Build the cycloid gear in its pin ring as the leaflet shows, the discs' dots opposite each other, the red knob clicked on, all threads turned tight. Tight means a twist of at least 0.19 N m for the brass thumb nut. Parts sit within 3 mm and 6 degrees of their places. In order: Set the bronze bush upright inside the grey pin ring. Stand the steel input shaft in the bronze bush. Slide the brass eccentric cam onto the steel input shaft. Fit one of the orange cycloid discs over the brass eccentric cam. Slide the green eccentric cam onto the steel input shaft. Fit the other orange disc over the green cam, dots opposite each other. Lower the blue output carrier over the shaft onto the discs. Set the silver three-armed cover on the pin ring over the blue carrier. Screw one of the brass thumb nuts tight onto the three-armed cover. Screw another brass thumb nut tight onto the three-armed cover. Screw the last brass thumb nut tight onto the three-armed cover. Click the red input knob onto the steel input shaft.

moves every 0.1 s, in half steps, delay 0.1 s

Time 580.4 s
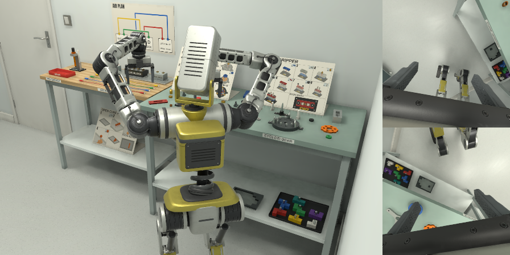C526 R519649640500600500402500481110e589606631 L436637664500600500598500519110e410595598

hold
B501500505
B505500517
B510500533
L496502501 B514501549
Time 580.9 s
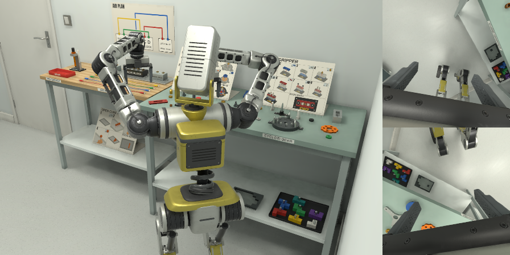C526 R516649641500600500402500478110e588606634 L432637663500600500598500522110e409595596

B517501560
R496500501 B519501567
R498500500 B520501570
L500500500 B519501568
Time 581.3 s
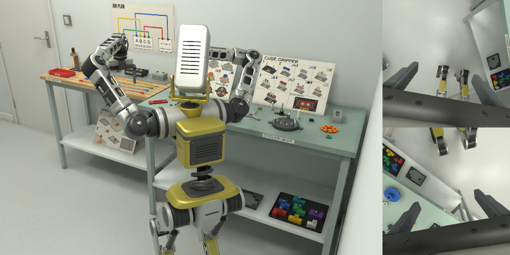C526 R498649649500600500408500461110e572606653 L412637655500600500592500539110e402595587

B517501561
B513501549
B509501535
B505500518
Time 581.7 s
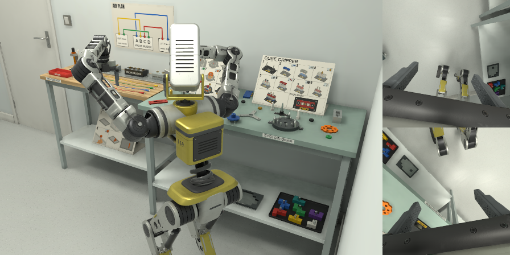C526 R481649654500600500416500446110e551606671 L394637645500600500584500554110e396595575

R502500500 L502498502 B504500501
B508500485
B516500471
R500500502 L501502504 B524499459
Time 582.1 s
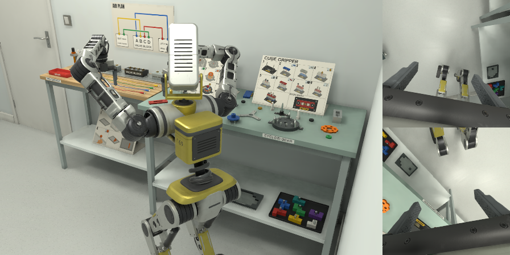C526 R480649655500600500416500446110e548606674 L393637646500600500584500554110e394595575

B532498447
R502500502 B537498437
B541498430
L500500502 B544497426
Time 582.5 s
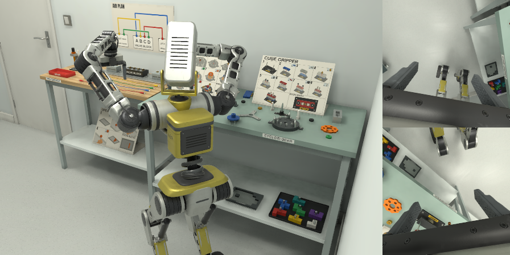C526 R488649670500600500408500461110e557606676 L401637677500600500592500539110e390595602

B545497424
R502502502 L502502502 B544497425
B541497429
B538497435
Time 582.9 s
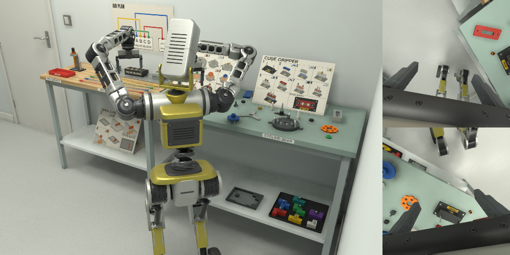C526 R501649686500600500402500483110e570607677 L419637712500600500598500517110e391595642

B532498444
B526499455
R498498498 L497498496 B518499468
B510500482
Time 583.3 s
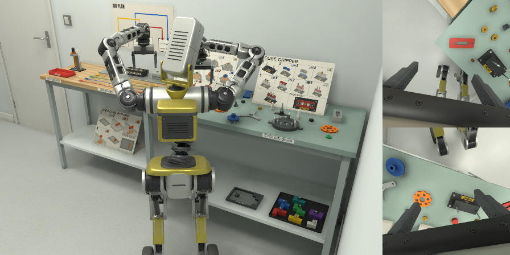C526 R513649696500600500400500498110e580607676 L435637734500600500600500502110e398595671

hold
L497498496
L498500498
hold
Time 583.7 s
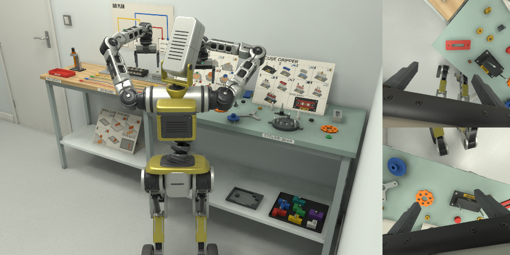C526 R514649696500600500400500500110e582607675 L437637736500600500600500500110e400595676

hold
R498500500
hold
hold
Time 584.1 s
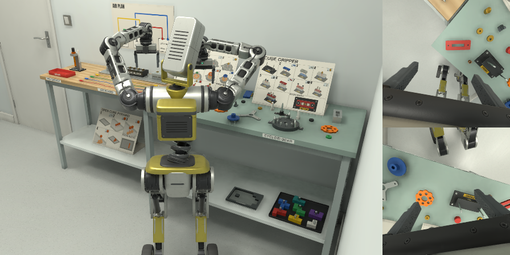C526 R514649696500600500400500500110e582606675 L437637736500600500600500500110e399595676

hold
R498500502
R493502509502506500500
R482504525504514497500e480506524
R469510544504526497500e463516543
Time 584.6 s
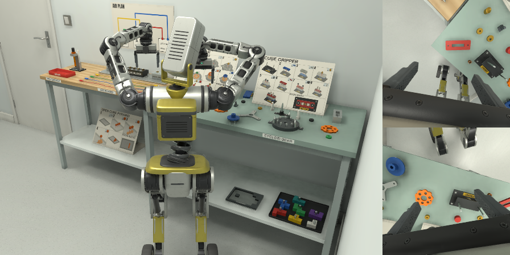C526 R513649698501600501400501503110e581606676 L437637736500600500600500500110e399595676

R452518561506536499500e449526556
R437526570508544499500e434534562
R425534572508552501500e423548568
R415544572507558503500e414564568
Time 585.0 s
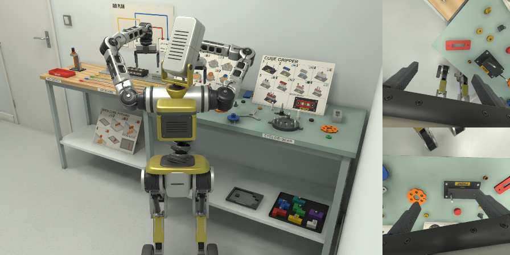C526 R502654711503600504405502531110e571611687 L437637736500600500600500500110e399595676

R410556564503562506500e411574560
R408564553501564508500e409582550
R413566539499562506500e413584537
R422564528497556505500e421578524
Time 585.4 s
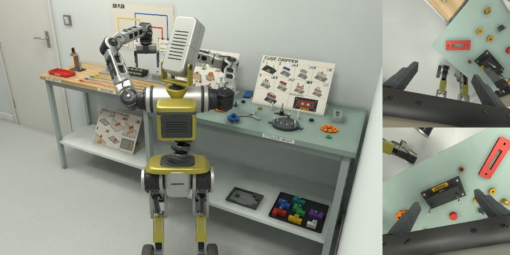C526 R486664723502600505424498565110e552626700 L437637736500600500600500500110e399595676

R436558517495548505500e435566513
R453546508494538503500e452552506
R470530503496524503500e466534504
R486514500500510500500e486516500
